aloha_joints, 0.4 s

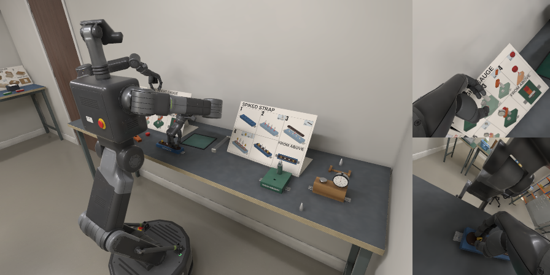R joints 71 25 -98 94 108 -81 -102, 300 -60 41, 0 0 -100, -97 23 0, 6, tips 14 35 124, 23 55 125, 6 57 125, -10 41 56, -22 41 51. L joints 100 63 -88 112 77 -68 38, 482 248 303, 0 0 -100, -97 26 0, 25, tips 15 -27 124, 24 -67 126, 6 -66 125, -10 -40 66, -21 -39 60. Torso joints 389. Base. Camera -546 -960 699, 70 55 -45, 59 -80 -7
[1.754, 1.095, -1.542, 1.956, 1.337, -1.185, 0.657, 0.26, 0.015, -0.027, 0.124, 0.024, -0.067, 0.126, 0.006, -0.066, 0.125, -0.010, -0.040, 0.066, -0.021, -0.039, 0.060, 1.235, 0.433, -1.705, 1.637, 1.889, -1.421, -1.779, 0.07, 0.014, 0.035, 0.124, 0.023, 0.055, 0.125, 0.006, 0.057, 0.125, -0.010, 0.041, 0.056, -0.022, 0.041, 0.051, 0.389, 0.000, 0.000, 0.000]

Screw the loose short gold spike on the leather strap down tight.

[1.754, 1.095, -1.542, 1.954, 1.338, -1.185, 0.654, 0.25, 0.015, -0.027, 0.124, 0.024, -0.067, 0.126, 0.006, -0.066, 0.125, -0.010, -0.040, 0.066, -0.021, -0.039, 0.060, 1.170, 0.713, -1.684, 1.905, 1.697, -0.892, -0.994, 0.00, 0.016, 0.045, 0.121, 0.022, 0.051, 0.123, 0.006, 0.053, 0.123, -0.010, 0.043, 0.056, -0.021, 0.041, 0.052, 0.389, 0.000, 0.000, 0.000]
